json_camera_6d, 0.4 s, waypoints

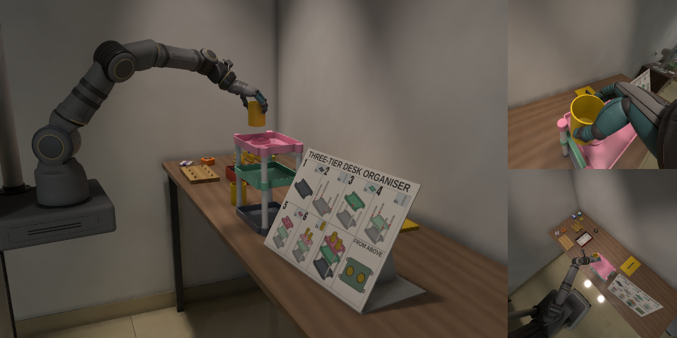R 9 -193 1587, 35 67 65, 80 15 -58, 50, tips 13 7 105, 17 70 106, 3 69 105. Base. Camera 580, -2 -97 -26
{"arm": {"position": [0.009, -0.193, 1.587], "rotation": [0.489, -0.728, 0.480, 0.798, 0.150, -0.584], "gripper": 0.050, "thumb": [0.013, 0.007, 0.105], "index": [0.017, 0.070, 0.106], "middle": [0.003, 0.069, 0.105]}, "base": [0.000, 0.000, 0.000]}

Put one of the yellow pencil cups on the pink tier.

{"arm": {"position": [0.023, -0.158, 1.564], "rotation": [0.506, -0.725, 0.468, 0.781, 0.154, -0.606], "gripper": 0.035, "thumb": [0.013, 0.018, 0.104], "index": [0.017, 0.064, 0.105], "middle": [0.003, 0.064, 0.104]}, "base": [0.000, 0.000, 0.000]}
